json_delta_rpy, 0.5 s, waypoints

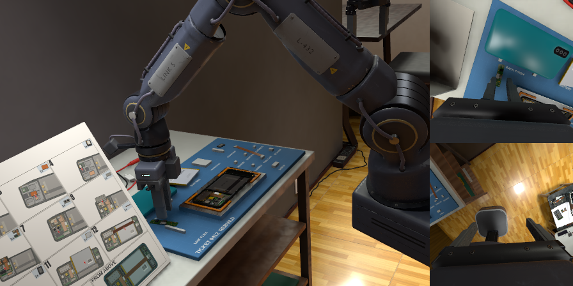R 439 -181 265, 0 0 -100, 0 -100 0, 110. L 391 499 42, 0 -1 -100, 66 -75 0, 22. Base. Camera -434 877 557, 78 -49 -39, -57 -82 -10

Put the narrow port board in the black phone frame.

{"right": {"position": {"x": -0.5, "y": -0.9, "z": 0.0}, "rotation": {"roll": 0.0, "pitch": -0.1, "yaw": 0.0}}, "left": {"position": {"x": 0.0, "y": 7.7, "z": -8.1}, "rotation": {"roll": 0.1, "pitch": -0.4, "yaw": -6.6}}, "base": {"forward": -0.2, "left": 0.0, "turn_left": 0.0}}
